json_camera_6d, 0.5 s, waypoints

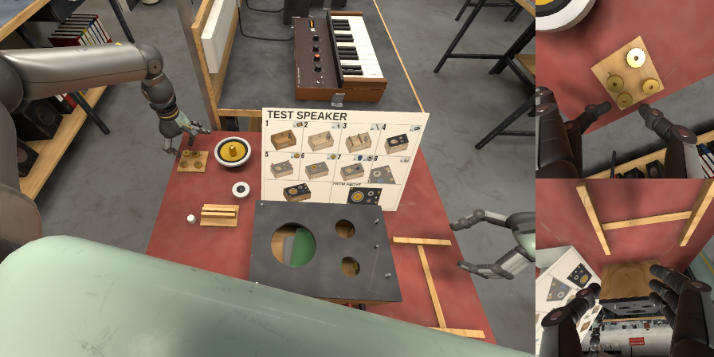R 431 147 510, -57 38 73, -12 84 -52, 70, tips 0 -45 145, 23 44 147, 0 43 147, -23 43 147. L -288 -107 801, -1 54 84, -60 67 -44, 39, tips 0 29 145, 23 -100 132, 0 -27 146, -23 -102 129. Base. Camera 1474, 0 -53 -85
{"right": {"position": [0.431, 0.147, 0.510], "rotation": [0.816, 0.382, 0.434, -0.117, 0.844, -0.523], "gripper": 0.070, "thumb": [0.000, -0.045, 0.145], "index": [0.023, 0.044, 0.147], "middle": [0.000, 0.043, 0.147], "ring": [-0.023, 0.043, 0.147]}, "left": {"position": [-0.288, -0.107, 0.801], "rotation": [0.799, 0.513, -0.315, -0.601, 0.670, -0.436], "gripper": 0.039, "thumb": [0.000, 0.029, 0.145], "index": [0.023, -0.100, 0.132], "middle": [0.000, -0.027, 0.146], "ring": [-0.023, -0.102, 0.129]}, "base": [0.000, 0.000, 0.000]}

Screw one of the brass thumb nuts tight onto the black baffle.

{"right": {"position": [0.431, 0.147, 0.510], "rotation": [0.816, 0.382, 0.434, -0.117, 0.844, -0.523], "gripper": 0.071, "thumb": [0.000, -0.045, 0.145], "index": [0.023, 0.043, 0.147], "middle": [0.000, 0.043, 0.147], "ring": [-0.023, 0.044, 0.147]}, "left": {"position": [-0.287, -0.091, 0.823], "rotation": [0.799, 0.512, -0.315, -0.601, 0.670, -0.436], "gripper": 0.039, "thumb": [0.000, 0.029, 0.145], "index": [0.023, -0.104, 0.128], "middle": [0.000, -0.028, 0.146], "ring": [-0.023, -0.103, 0.129]}, "base": [0.000, 0.000, 0.000]}
